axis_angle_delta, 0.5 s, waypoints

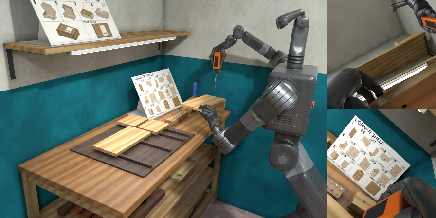R 473 -432 379, 2 1 -100, 100 -2 2, 36, tips 16 20 124, 21 71 126, 5 71 125, -12 68 122, -28 67 109. L 455 -170 146, 95 -22 20, 20 -3 -98, 11, tips 14 -35 123, 22 -61 124, 2 -60 125, -10 -43 56, -22 -42 51. Base. Camera -78 1287 689, 45 -83 -34, -87 -48 3

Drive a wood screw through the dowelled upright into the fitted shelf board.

right position: -0.4 -0.1 -1.8; rotation: 0.12 0.98 0.14 0.3; gripper: 2.1; thumb: 0.1 2.4 -0.6; index: -0.1 -1.7 -0.4; middle: 0.0 -1.2 -0.5; ring: 0.1 -0.3 -0.1; little: 0.0 0.0 0.0
left position: 0.0 0.1 0.1; rotation: -0.97 -0.21 0.07 0.3; gripper: 0.0; thumb: 0.5 -2.3 -1.0; index: -0.1 0.4 -0.1; middle: 0.3 1.9 -1.1; ring: 0.0 0.0 0.0; little: 0.0 0.0 0.0
base: 0.0 0.0 0.0
